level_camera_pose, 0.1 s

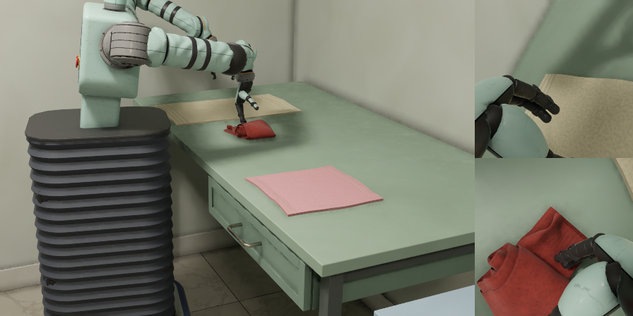R 41 581 2062, 40 69 -60, -39 72 57, 81, tips 13 -9 103, 17 90 104, 4 92 104. L -50 512 2341, 0 100 0, -100 0 9, 54, tips 13 -6 104, 18 -73 105, 3 -73 105. Base. Camera 1445, 0 33 94, 100 0 0
R510645766540569440461572557081t500500500i500500500m500500500 L488628835500600500400500509054t500500500i500500500m500500500 B500500500

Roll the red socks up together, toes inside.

R510640766531583454453555569081t500499500i500499500m499497501 Lt500501500i500499500
